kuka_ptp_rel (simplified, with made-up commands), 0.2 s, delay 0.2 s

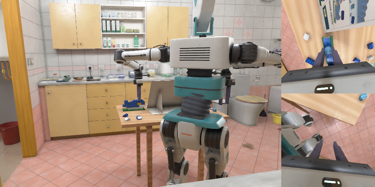R joints 82 33 -99 137 -104 86 49, 258 -102 145, 0 0 -100, 83 -56 0, 46. L joints 93 110 -112 104 84 -71 -50, 246 582 102, 0 0 -100, -71 -70 -1, 29. Torso joints 385. Base. Camera -1138 -384 475, 81 55 -19, 56 -83 -1

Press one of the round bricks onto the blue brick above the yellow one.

R: PTP_REL {A1 -0.02, A2 0.15, A3 -0.03, A4 0.13, A5 -0.09, A6 -0.05, A7 -0.02}
L: PTP_REL {A1 -0.04, A2 0.21, A3 0.66, A4 0.59, A5 -0.37, A6 -0.57, A7 0.49}
L: GRIP(45.7)
